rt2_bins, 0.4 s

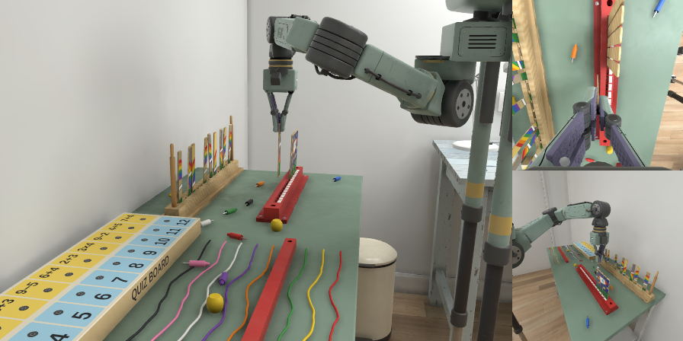R 621 -71 950, 1 0 -100, -100 0 -1, 2. Base. Camera 395 1236 1145, 21 -95 -23, -98 -22 0

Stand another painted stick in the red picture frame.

0 114 120 127 128 128 128 255 128 128 128
